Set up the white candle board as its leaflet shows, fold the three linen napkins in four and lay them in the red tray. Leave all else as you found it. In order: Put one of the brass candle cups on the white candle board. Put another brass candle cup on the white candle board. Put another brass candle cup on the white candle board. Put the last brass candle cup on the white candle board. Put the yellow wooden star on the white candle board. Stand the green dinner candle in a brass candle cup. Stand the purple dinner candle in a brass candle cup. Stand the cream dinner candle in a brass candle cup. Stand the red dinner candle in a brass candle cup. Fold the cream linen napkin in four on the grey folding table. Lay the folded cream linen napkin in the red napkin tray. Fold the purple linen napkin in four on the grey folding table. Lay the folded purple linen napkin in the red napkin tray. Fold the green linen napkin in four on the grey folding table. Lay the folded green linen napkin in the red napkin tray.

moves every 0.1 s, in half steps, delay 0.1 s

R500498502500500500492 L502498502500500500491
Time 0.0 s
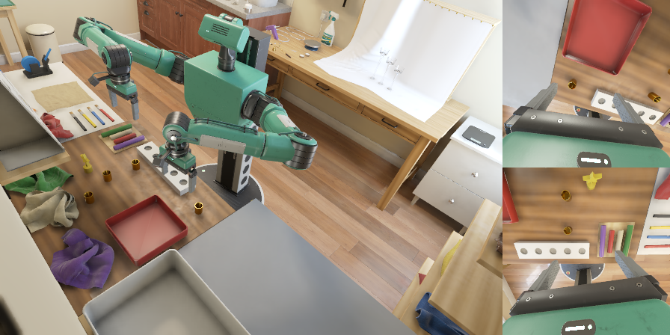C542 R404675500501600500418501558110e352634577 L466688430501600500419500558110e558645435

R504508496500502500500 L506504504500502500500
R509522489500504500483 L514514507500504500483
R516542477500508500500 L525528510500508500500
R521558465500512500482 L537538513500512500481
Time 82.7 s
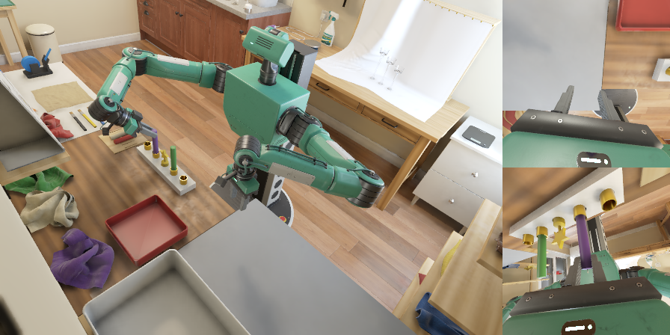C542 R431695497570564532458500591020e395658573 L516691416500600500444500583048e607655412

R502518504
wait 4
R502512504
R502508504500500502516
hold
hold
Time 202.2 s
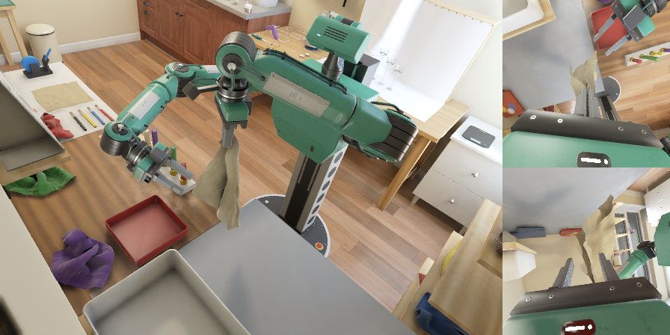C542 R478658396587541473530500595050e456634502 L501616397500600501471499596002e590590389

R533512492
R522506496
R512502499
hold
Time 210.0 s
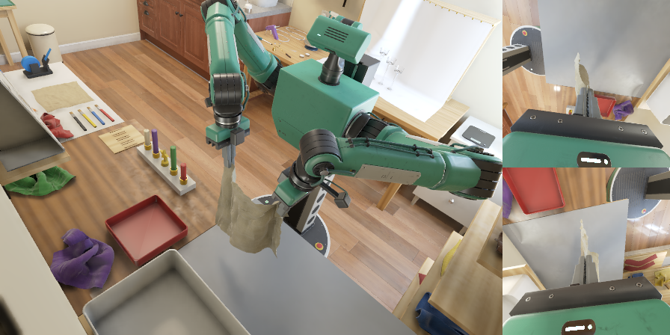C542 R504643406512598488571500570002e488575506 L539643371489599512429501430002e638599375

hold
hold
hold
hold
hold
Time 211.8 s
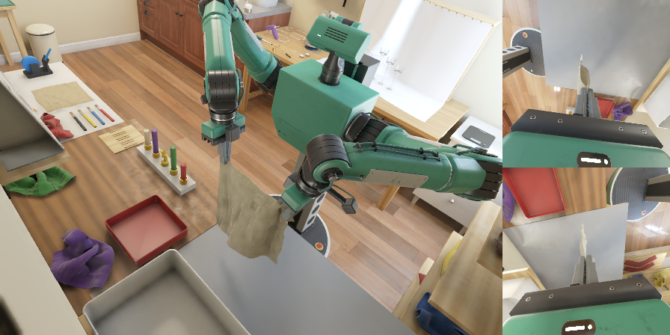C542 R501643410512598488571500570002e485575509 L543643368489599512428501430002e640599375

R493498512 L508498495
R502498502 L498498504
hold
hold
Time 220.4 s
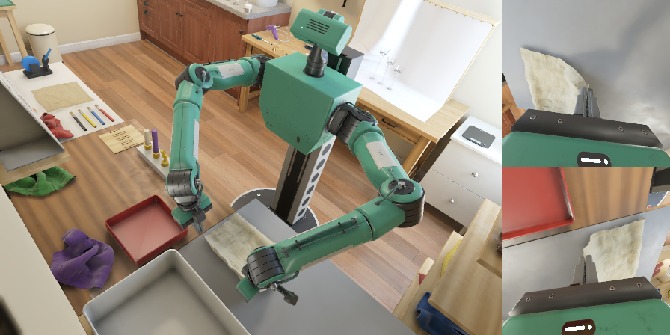C542 R487709396525597500570482569002e471627486 L529709353500597525430518431002e611630377

R479514482 L481514483498500500500
R489508491 L489506489
R494502498 L494500496
L498498502
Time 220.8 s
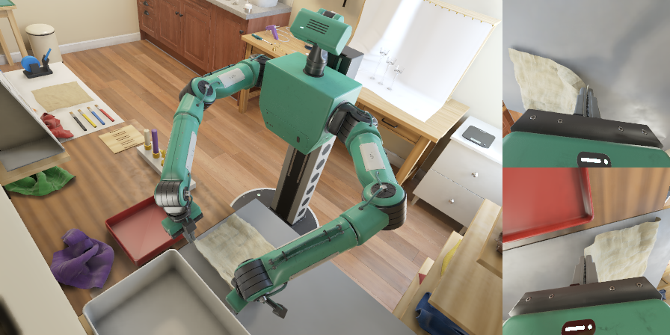C542 R481714391525597500570482569002e475635482 L523714348500597524430517431002e603633377

hold
hold
hold
R502496504
R507494509498500502500 L505496508498500502500
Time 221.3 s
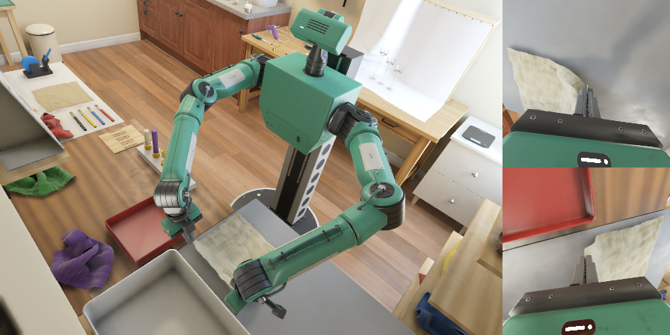C542 R481714390524597500570482569002e475636481 L523714348500597524430517431002e603634377

R513492517496500506500 L513492515496500504500
R520488526491500507500 L522486522493500508500
R526484532489500509500 L528484528491500509500
R530484534489500509500 L530484532489500509500
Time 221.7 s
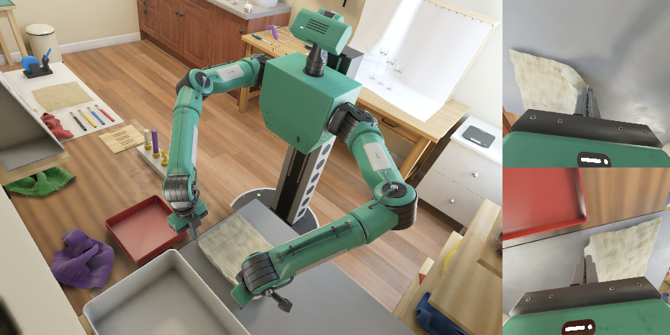C542 R485712394520598495571489570002e472629485 L527712351496598520429511430002e609632377

R532486534491500509500 L530484534489500511500e556484502
R532488534491500511500 L532486534489500511500e560488504
R532490534489500511500e497458520 L534490535489500511500e560492506
R531494536489502509500 L534494535491500509500
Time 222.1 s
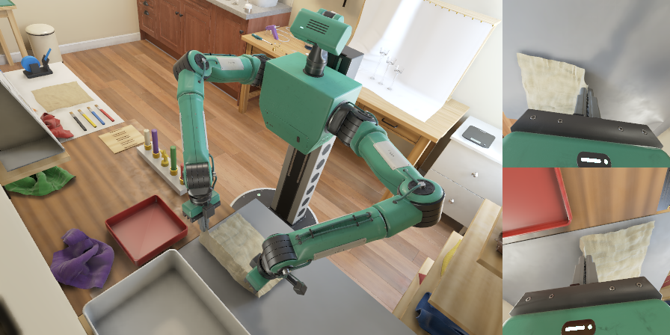C542 R492710401512599488571500570002e469617491 L533710358488599512429499430002e624628378

R531498536489500509500 L532496534491500509500
R531500536489500511500 L532500534491500509500e558516508
R531504536491500511500 L534504535489500509500e558530508
R534506535491500509500e520470499 L534506535489498511500e557524510
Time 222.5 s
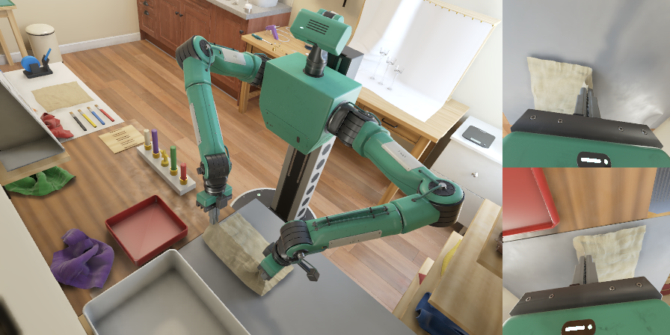C542 R499710408504598479571512570002e470606494 L541710365480598505429489430002e638629380

R532508534491500509500e514482499 L534508533491498509500
R530512534491500509500e514486499 L532510534491500509500
R528514534489500509500e516488495 L530512534491500509500
R530516534491500509500e517492493 L530516532491500509500
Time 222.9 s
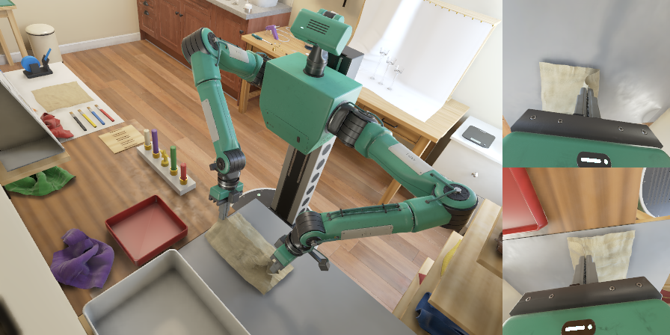C542 R506712415497596473570521569002e475600495 L548712373473596497431478431002e651633383

R530518532491500509500e515500489 L530520530491500507500
R528524530493500508500e505512488 L530524530494500506500
R526528530496500504500e495524488 L526526530496500506500e533530514
R524532528496500504500e489534487 L526532528496500504500
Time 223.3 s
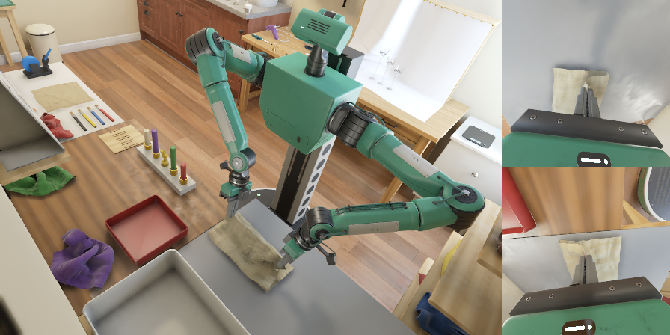C542 R513717421492594468568529568002e478599493 L554717379467594492432471432002e660637386

R524532526496500504500e483542489 L524534526496500504500
R520528522496502504500e479546490 L520528522496502504500
R517524519496500504500e479546492 L519524519496500504500
R511518515e488532493 L513518515
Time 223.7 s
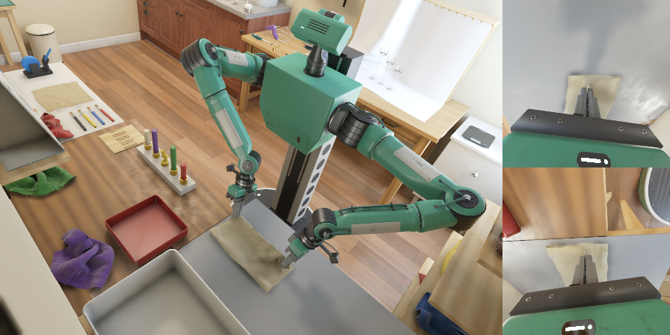C542 R518724426489593465567533566002e474607491 L559724384465593490433467434002e666642389

R507510511498500502500e498516494 L507510511
R504502506
R502500504 L502500502
L502498502
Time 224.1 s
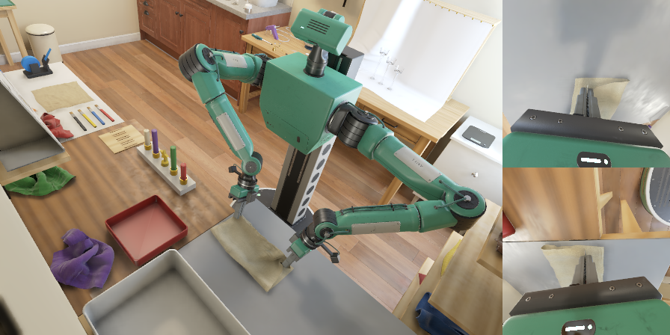C542 R519727428488593464567534566002e473611490 L561727385464593489433466434002e668643390

hold
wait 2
R502500504 L500498500
R502502506 L500500500
R503502510 L502502498e502508500
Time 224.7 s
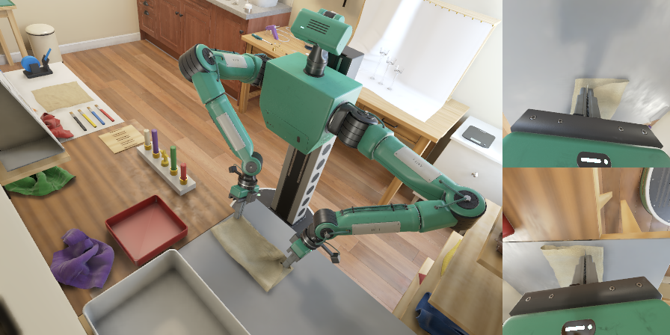C542 R519727428488593464567534566002e473611490 L561727385464593489433466434002e668643390

R503502510 L502504498e504510500
R503502508 L502502498
R501502508 L502500498498500500500
hold
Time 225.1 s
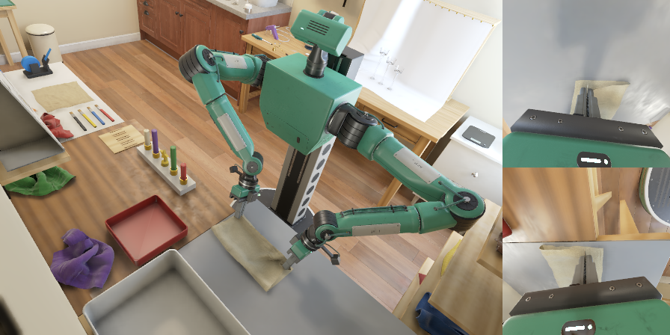C542 R520728429488592464567534566002e473612490 L561728384464593489433466434002e668645390

hold
hold
R500498502 L500498502
hold
hold
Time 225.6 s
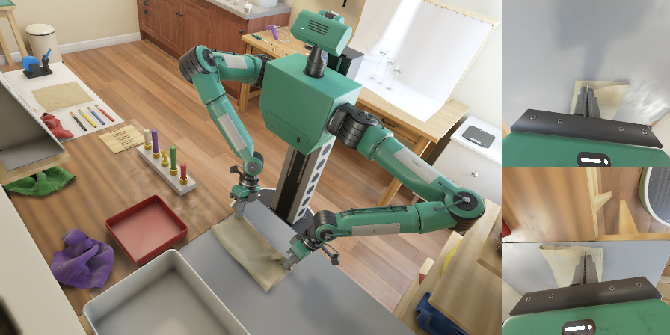C542 R520728429488592464567534566002e473612490 L561728384464593489433466434002e668645390

hold
R500498502 L500498502
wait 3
R500498504500500500514 L500496502500500500514
hold
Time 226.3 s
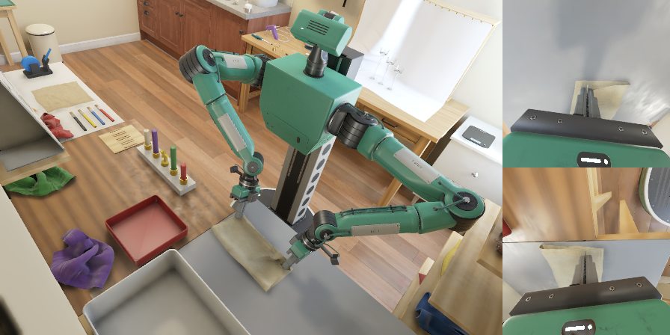C542 R520728429488593464567534566002e473612490 L561728384464593489433466434002e668645390

hold
hold
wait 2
R503496508 L506494506
R509490517500500500504 L511488513500500500504
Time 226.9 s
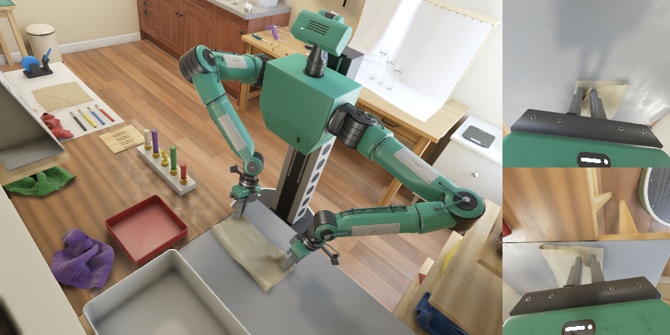C542 R520728429488593464567534566016e473612490 L561728384464593489433466434016e668645390

R514482523 L517480517
R518476523500500500503 L520476522500500500507
R517468519502500496500 L517468519504500496500
R513462513507500492504 L513462515509500493511
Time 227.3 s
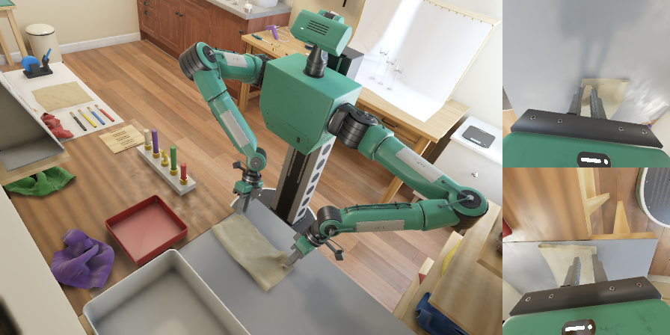C542 R523724433488593464567534566023e473609491 L564724387464593489433466434016e673645393

R507462511511500489500e493476519 L507458511509500491500
R505460508511500489500 L505458508511500489500
R505462508511500491500 L505462508511500489500
R505468508509500491503 L504468506509500493503
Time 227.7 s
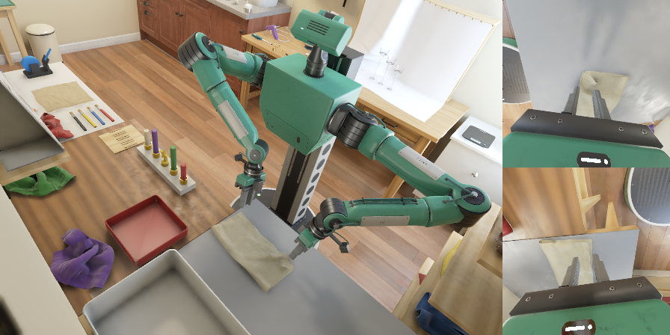C542 R525716435495595470569525568027e471604495 L567716390471595495431476432027e674644394

R504478506507500492500 L502476506504500494500
R504486504 L502484506502500496500
R502492502 L502492504
R500496502500500500500
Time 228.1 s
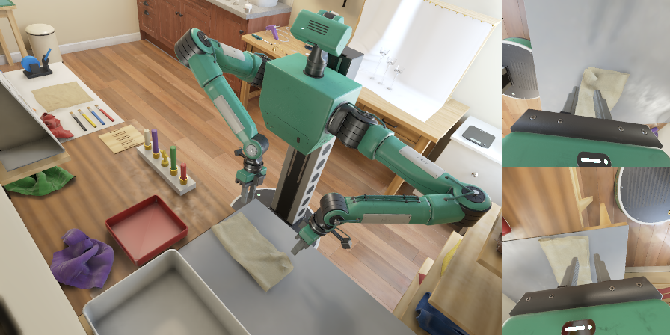C542 R526711436500597475570518569030e469603498 L567711390475597500430482431030e673643393

hold
hold
hold
R500498498502494500503 L498494496504500500503
